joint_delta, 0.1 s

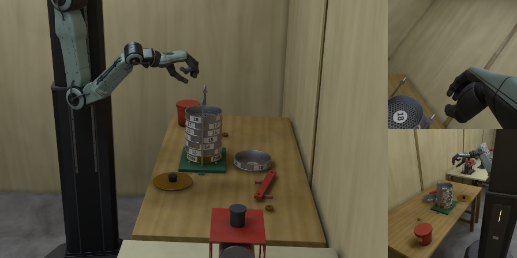R joints -56 -2 136 48 -77 -33, 163 461 430, -17 55 -82, -21 79 57, 20, tips 19 37 148, 31 75 150, 8 76 149, -13 48 80. Torso joints 828. Base. Camera 2245 253 985, -93 10 -35, 11 99 0

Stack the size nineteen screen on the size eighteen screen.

R497499502497501502501t500499500i500501500m500500500r500500499 B538500492
